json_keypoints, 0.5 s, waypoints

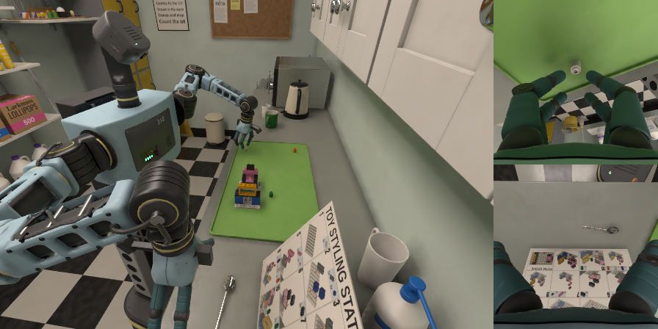R 466 -351 223, 0 0 -100, -25 97 0, 112, tips 19 -95 113, 19 94 113, -19 94 113, -19 -94 113. L 221 483 47, -17 4 -98, -23 -97 0, 27, tips 19 22 131, 19 -21 131, -19 -21 131, -19 21 131. Base. Camera 646 -520 636, -31 77 -55, 93 37 0
{"right": {"points": [465.6, -350.7, 342.5, 482.7, -414.4, 222.6, 449.1, -287.0, 222.5], "thumb": [18.6, -94.6, 112.6], "index": [18.6, 94.2, 113.3], "middle": [-18.6, 94.2, 113.3], "ring": [-18.6, -94.2, 113.3]}, "left": {"points": [241.7, 478.6, 165.4, 216.0, 460.7, 47.2, 226.8, 506.2, 47.2], "thumb": [18.6, 21.6, 131.2], "index": [18.6, -21.4, 131.0], "middle": [-18.6, -21.2, 131.2], "ring": [-18.6, 21.3, 131.0]}, "base": [0.0, 0.0, 0.000]}

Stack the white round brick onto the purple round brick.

{"right": {"points": [465.6, -350.5, 342.5, 482.7, -414.1, 222.6, 449.2, -286.8, 222.5], "index": [18.6, 94.5, 113.1], "middle": [-18.6, 94.5, 113.1], "ring": [-18.6, -94.5, 113.1]}, "left": {"points": [241.3, 479.0, 148.5, 215.9, 460.9, 30.3, 226.7, 506.6, 30.3], "thumb": [18.6, 22.0, 131.2], "index": [18.6, -22.0, 130.9], "middle": [-18.6, -21.3, 131.1], "ring": [-18.6, 21.6, 130.9]}, "base": [-0.1, 0.0, 0.000]}
